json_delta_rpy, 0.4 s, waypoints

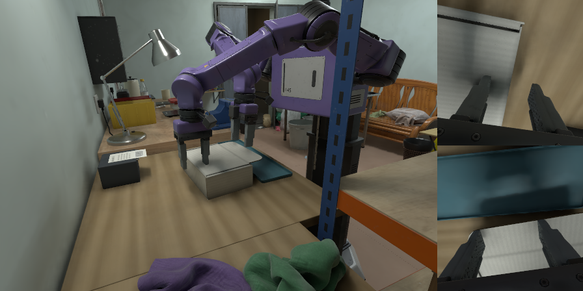R 427 27 95, 10 -1 -99, 7 100 0, 76. L 620 70 81, 4 -1 -100, 100 -8 4, 54. Base. Camera 850 636 340, -45 -83 -33, -86 50 -6

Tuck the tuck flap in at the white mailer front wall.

{"right": {"position": {"x": 2.2, "y": -1.7, "z": -17.2}, "rotation": {"roll": -0.1, "pitch": -2.0, "yaw": -0.3}}, "left": {"position": {"x": 2.1, "y": -0.2, "z": -6.2}, "rotation": {"roll": -0.1, "pitch": -0.8, "yaw": 0.5}, "grip": 0.57}}
